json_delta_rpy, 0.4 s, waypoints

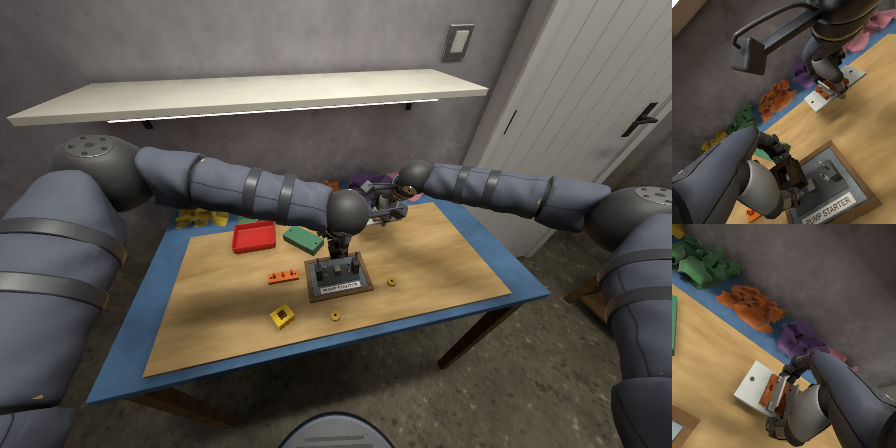R 649 -155 111, 1 0 -100, 99 17 1, 53, tips 15 14 124, 23 81 126, 6 81 125, -10 43 56, -22 41 51. L 502 -24 141, 0 0 -100, -98 -17 0, 35, tips 16 -21 124, 24 -71 125, 7 -70 125, -10 -42 56, -22 -41 51. Base. Head -2 43. Camera 133 -3 562, 73 -2 -69, -3 -100 0

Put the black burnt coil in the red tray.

{"right": {"position": {"x": -0.2, "y": 0.1, "z": 0.5}, "grip": 0.39, "thumb": {"thumb_x": 2.1, "thumb_y": 22.0, "thumb_z": -4.0}, "index": {"index_x": -1.0, "index_y": -12.4, "index_z": -1.2}, "middle": {"middle_x": 0.0, "middle_y": -10.0, "middle_z": -1.0}, "ring": {"ring_x": -0.1, "ring_y": 0.3, "ring_z": -0.1}, "little": {"little_x": 0.4, "little_y": 0.0, "little_z": -0.1}}, "left": {"position": {"x": 57.6, "y": 125.9, "z": -10.5}, "grip": 0.21, "thumb": {"thumb_x": 1.6, "thumb_y": -20.8, "thumb_z": -5.6}, "index": {"index_x": -1.1, "index_y": 10.5, "index_z": -2.3}, "middle": {"middle_x": -1.0, "middle_y": 10.8, "middle_z": -3.7}, "ring": {"ring_x": -0.4, "ring_y": 0.4, "ring_z": 0.5}, "little": {"little_x": 0.7, "little_y": 0.7, "little_z": 0.5}}}
